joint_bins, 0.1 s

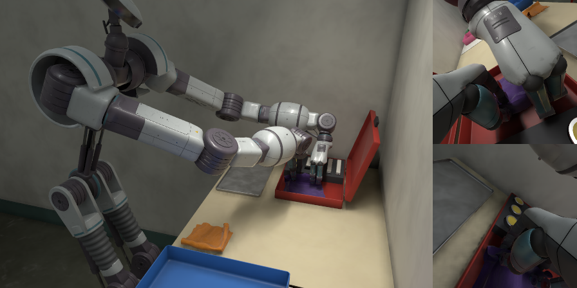R joints 81 -16 -84 48 79 -49 -34, 643 449 34, 4 -1 -100, -1 100 -1, 0, tips 21 51 151, 30 69 154, 6 68 153. L joints 62 45 -36 58 92 -87 -90, 732 451 36, -1 0 -100, -5 100 0, 0, tips 22 -51 151, 30 -71 154, 6 -70 153. Torso joints 511. Base. Camera 805 -1062 802, -31 87 -38, 94 33 0

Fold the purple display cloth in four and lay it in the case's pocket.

128 127 128 127 128 128 128 0 127 124 129 128 131 129 128 128 128 128 128 128 128 128 128 128 0 127 132 130 128 126 129 128 127 128 128 128 128 128
